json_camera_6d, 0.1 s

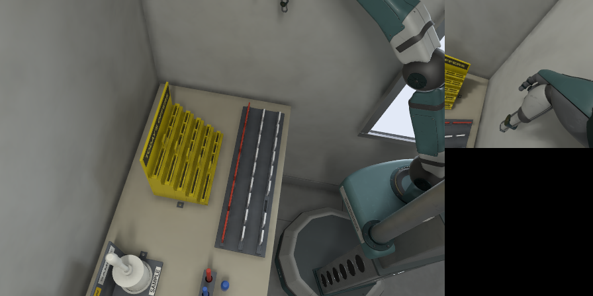R 132 -409 968, -1 45 89, -76 -58 28, 55, tips 15 -1 126, 16 94 125, 6 44 75. Base. Camera 1245, 3 -47 -88
{"arm": {"position": [0.132, -0.409, 0.968], "rotation": [-0.649, 0.677, -0.347, -0.761, -0.585, 0.282], "gripper": 0.055, "thumb": [0.015, -0.001, 0.126], "index": [0.016, 0.094, 0.125], "middle": [0.006, 0.044, 0.075]}, "base": [0.000, 0.000, 0.000]}

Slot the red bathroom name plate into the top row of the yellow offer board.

{"arm": {"position": [0.131, -0.369, 0.983], "rotation": [-0.513, 0.802, -0.306, -0.858, -0.464, 0.222], "gripper": 0.044, "thumb": [0.015, 0.005, 0.124], "index": [0.016, 0.081, 0.125], "middle": [0.006, 0.044, 0.075]}, "base": [0.000, 0.000, 0.000]}
